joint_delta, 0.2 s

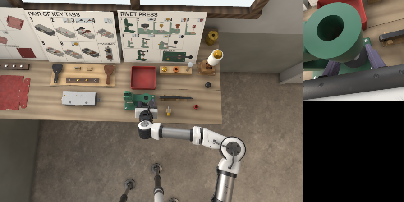R joints -42 92 -103 105 -138 76 97, 285 631 46, 32 64 -70, 88 -48 -3, 56. Torso joints 599. Camera 230 449 1066, 8 16 -98, 89 -45 -1

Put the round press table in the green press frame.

R496498494496497502498490
